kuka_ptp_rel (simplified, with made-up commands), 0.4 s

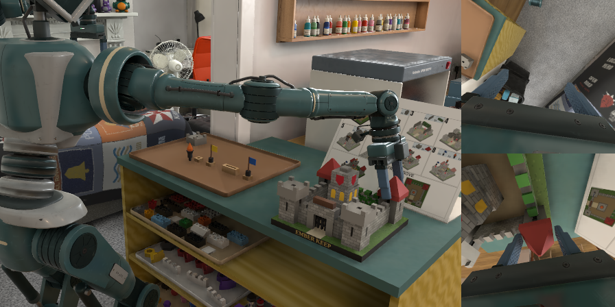R joints 54 89 -59 42 -101 79 -114, 242 -826 893, -10 -26 -96, 93 -36 0, 63. L joints 127 42 -110 87 -63 98 -137, 478 233 1102, 0 0 -100, 0 100 0, 110. Torso joints 343. Base. Camera -820 -830 1322, 88 35 -33, 38 -93 2

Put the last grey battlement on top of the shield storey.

R: PTP_REL {A1 3.09, A2 0.39, A3 3.03, A4 0.48, A5 -4.25, A6 4.21, A7 -0.82}
